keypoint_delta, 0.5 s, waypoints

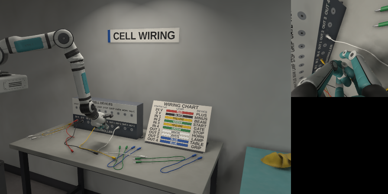R -269 523 1535, 29 69 66, -76 59 -29, 21, tips 0 29 98, 14 -5 147, -7 -11 122, -8 11 146, -26 -8 109. Base. Camera 643, 0 20 98, 100 -1 0

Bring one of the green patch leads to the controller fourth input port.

R574528389503497502496502498t500499502i500500500m498498496r500500500l500500500 B500500500
